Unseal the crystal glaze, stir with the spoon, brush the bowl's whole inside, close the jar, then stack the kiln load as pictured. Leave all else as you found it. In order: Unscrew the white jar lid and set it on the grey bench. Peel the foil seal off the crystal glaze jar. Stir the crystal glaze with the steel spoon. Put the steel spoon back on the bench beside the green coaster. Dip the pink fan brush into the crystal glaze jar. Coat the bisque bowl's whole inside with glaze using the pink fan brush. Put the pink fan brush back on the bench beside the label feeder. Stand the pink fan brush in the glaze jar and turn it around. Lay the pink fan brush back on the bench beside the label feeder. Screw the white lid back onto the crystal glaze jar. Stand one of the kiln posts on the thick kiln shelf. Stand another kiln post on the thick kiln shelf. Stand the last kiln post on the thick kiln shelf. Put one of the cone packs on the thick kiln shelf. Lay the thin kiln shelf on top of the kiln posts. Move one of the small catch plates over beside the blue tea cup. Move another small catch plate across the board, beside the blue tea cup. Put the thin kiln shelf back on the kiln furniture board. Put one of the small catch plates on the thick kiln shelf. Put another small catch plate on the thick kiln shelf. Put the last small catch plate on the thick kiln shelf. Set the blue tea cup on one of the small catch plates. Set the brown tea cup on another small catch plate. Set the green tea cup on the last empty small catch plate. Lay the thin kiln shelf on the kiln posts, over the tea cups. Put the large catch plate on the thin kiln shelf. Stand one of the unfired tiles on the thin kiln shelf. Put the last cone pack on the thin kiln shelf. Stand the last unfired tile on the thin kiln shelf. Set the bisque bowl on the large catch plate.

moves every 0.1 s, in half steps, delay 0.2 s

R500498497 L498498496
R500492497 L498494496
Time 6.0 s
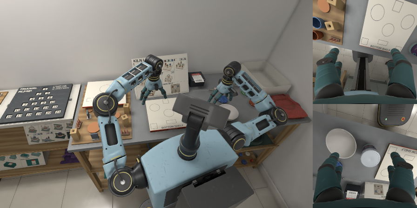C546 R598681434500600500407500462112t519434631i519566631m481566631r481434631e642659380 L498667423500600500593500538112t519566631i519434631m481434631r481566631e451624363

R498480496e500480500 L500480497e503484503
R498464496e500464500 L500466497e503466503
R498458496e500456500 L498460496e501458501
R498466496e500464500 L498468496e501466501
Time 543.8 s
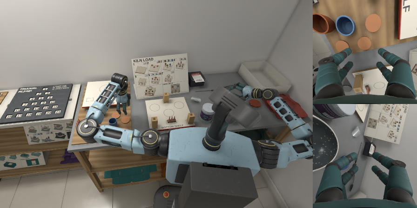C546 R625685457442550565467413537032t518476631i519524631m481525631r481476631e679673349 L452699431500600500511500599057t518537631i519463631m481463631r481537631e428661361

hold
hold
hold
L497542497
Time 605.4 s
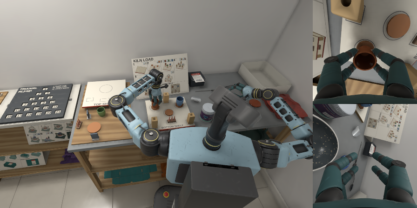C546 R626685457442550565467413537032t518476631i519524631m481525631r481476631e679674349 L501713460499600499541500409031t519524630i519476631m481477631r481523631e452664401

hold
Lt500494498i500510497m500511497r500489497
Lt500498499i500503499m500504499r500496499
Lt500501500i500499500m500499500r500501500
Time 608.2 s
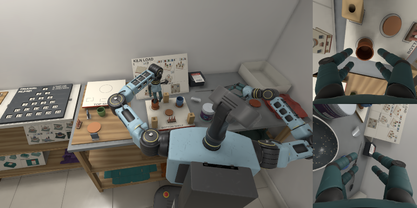C546 R626685457442550565467413537032t518476631i519524631m481525631r481476631e679674349 L500703460500600500540500409054t519535630i519465631m481465631r481535631e452661401

L357482468500442500500
L355488470500436500500
L355492470499434501500
L357494468499434501500
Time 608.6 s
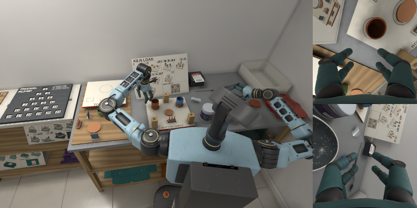C546 R625685456442550565467413537032t518476631i519524631m481525631r481476631e679674349 L477700456501600500566500425055t519535630i519465631m481464631r481535631e440661388

L357496468499436501500
L357498468499436501500
L358500470500436503500
L358502470500436503500
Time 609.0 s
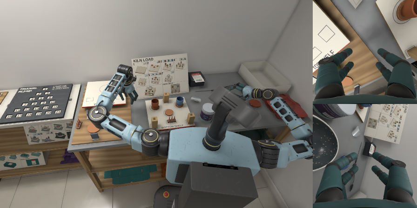C546 R625685457442550565467413537032t518476631i519524631m481525631r481476631e679674349 L448699450501600500593499463055t519535630i519465631m481464631r481535631e433661377

L358506470500436503500
L358512470499442501500
L367516472500450503500
L408512480500468503500
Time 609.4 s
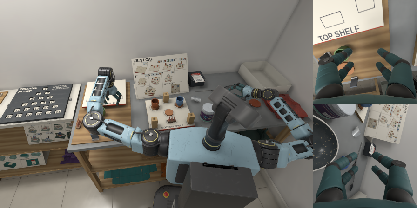C546 R625685457442550565467413537032t518476631i519524631m481525631r481476631e679674349 L422700445501600500600499501055t519535630i519464631m481464631r481535631e430661370

hold
hold
hold
hold
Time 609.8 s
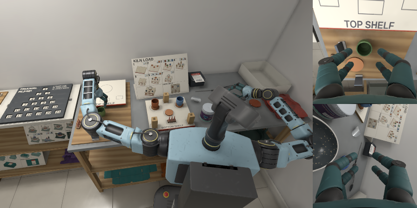C546 R625685457442550565467413537032t518476631i519524631m481525631r481476631e679674349 L410702442501600500599499516055t519535630i519464631m481464631r481535631e430661370

hold
hold
hold
hold
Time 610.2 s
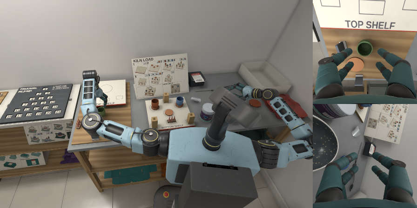C546 R625685457442550565467413537032t518476631i519524631m481525631r481476631e679674349 L410702442500600500599500515055t519535630i519464631m481464631r481535631e430661370

hold
hold
L500498497
hold
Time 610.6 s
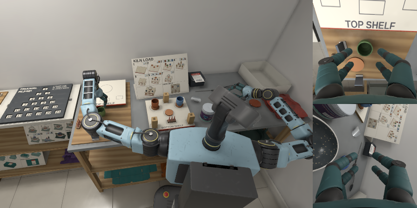C546 R625685457442550565467413537032t518476631i519524631m481525631r481476631e679674349 L410702442500600500599500515055t519535630i519464631m481464631r481535631e430661370

hold
L501516499
L501538501
L500558503
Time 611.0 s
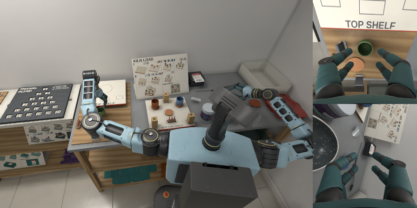C546 R625685457442550565467413537032t518476631i519524631m481525631r481476631e679674349 L410702442500600500599500515055t519535630i519464631m481464631r481535631e430661370

L500564503
L500558500
L501546499
L500528497
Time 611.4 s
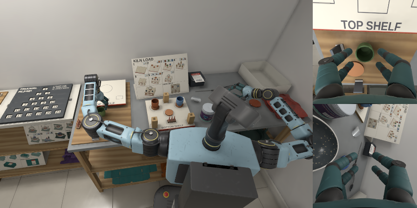C546 R625685457442550565467413537032t518476631i519524631m481525631r481476631e679674349 L410712443500600499599500515055t519535630i519464631m481464631r481535631e430663369

hold
hold
hold
Lt500499500i500501500m500501500r500499500
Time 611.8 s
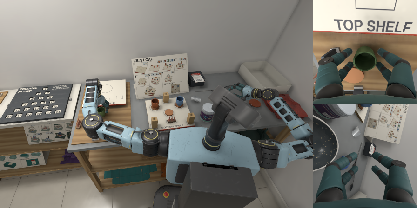C546 R625685457442550565467413537032t518476631i519524631m481525631r481476631e679674349 L410717443500600500599500515055t519535630i519464631m481464631r481535631e430663369

Lt500495500i500505500m500505500r500495500
hold
Lt500495500i500505500m500505500r500495500
Lt500496500i500505500m500505500r500495500
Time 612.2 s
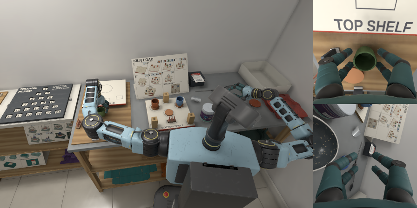C546 R625685457442550565467413537032t518476631i519524631m481525631r481476631e679674349 L410717443500600500599500515050t519533630i519466631m481466631r481534631e430663369

Lt500496500i500505500m500505500r500496500
Lt500496500i500505500m500505500r500495500
Lt500496500i500505500m500505500r500496500
Lt500496500i500505500m500505500r500496500
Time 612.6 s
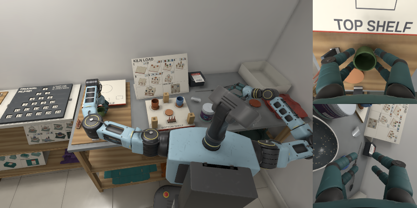C546 R625685457442550565467413537032t518476631i519524631m481525631r481476631e679674349 L410717443500600500599500515039t519527630i519472631m481472631r481528631e430663369

Lt500496501i500505500m500499500r500501500
Lt500499500i500504499m500504499r500496499
Lt500495499i500509498m500511498r500490498
Li500510497m500512497r500488497
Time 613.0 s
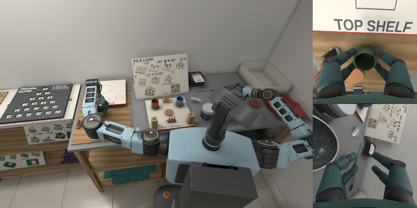C546 R625685457442550565467413537032t518476631i519524631m481525631r481476631e679674349 L410717443500600500599500515034t519525631i519475631m481473631r481527631e430663369

L501492499
L503484497i500508498
L501466499m500509498
L501448499m500508498
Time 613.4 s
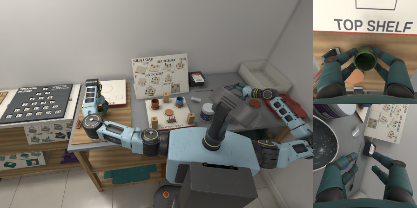C546 R625685457442550565467413537032t518476631i519524631m481525631r481476631e679674349 L410717443500600500599500515031t519524631i519477631m481476631r481526631e430663369

L501448499
Lt499494498i500509497m500510497r500488497
Lt499493498i500511497m500511497r500486497
L500496497t500492498i500512496m500513496r500485496
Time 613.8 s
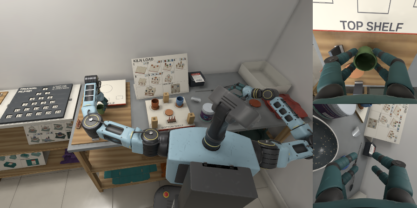C546 R625685457442550565467413537032t518476631i519524631m481525631r481476631e679674349 L410708443500600500599500515031t519524631i519477631m481476631r481526631e430662370

hold
Lt500493498
hold
hold
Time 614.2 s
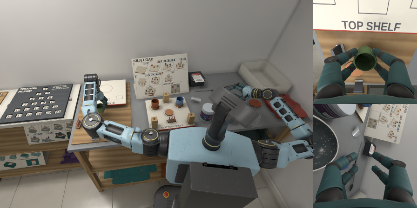C546 R625685457442550565467413537032t518476631i519524631m481525631r481476631e679674349 L410708443500600500599500515030t519523630i519477630m481476631r481525631e430662370

hold
hold
hold
hold
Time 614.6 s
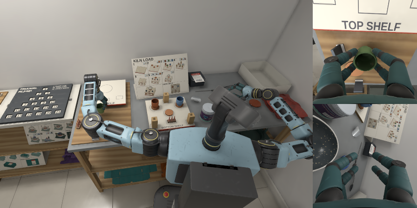C546 R625685457442550565467413537032t518476631i519524631m481525631r481476631e679674349 L410708443500600500599500515030t519523630i519477630m481476631r481525631e430662370

L535470499500504500500
L572444500500508500500
L603436501500512500500
L619446502500516500500
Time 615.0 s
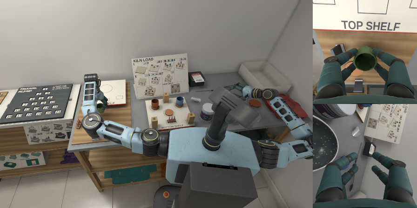C546 R625685457442550565467413537032t518476631i519524631m481525631r481476631e679674349 L415704443500600500599500513030t519523630i519477630m481476631r481525631e430662369

L626460503500518500500
Re500502503 L629468503500518497500e507490519
L628476501500518497500
L629478503500518497500
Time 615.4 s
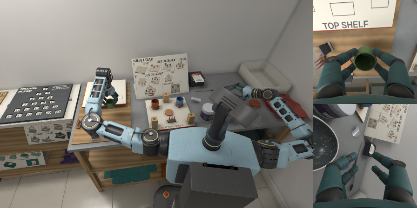C546 R625685457442550565467413537032t518476631i519524631m481525631r481476631e679674349 L434697444499600500600501504030t519523630i519477630m481476631r481525631e430661370

L630484501499518499500
L632488503499518499500
L632492503499518499500
L632492503500518497500
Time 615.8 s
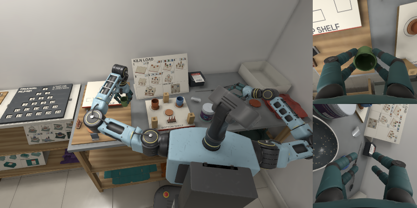C546 R625685457442550565467413537032t518476631i519524631m481525631r481476631e679674349 L457693445499600500600501493030t519523630i519477630m481476631r481525631e433660377

L630494501500518497500
L630498501500518497500
L632502503499518499500e552492568
L632506503500518500500e559492569
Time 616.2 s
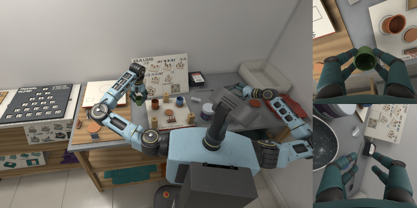C546 R625685457442550565467413537032t518476631i519524631m481525631r481476631e679674349 L481692446499600500598501482030t519523630i519477630m481476631r481525631e440659388

L629508503501518499500e563490565
L628512501501516499500
L628520501500516497500
L620530500500514497500
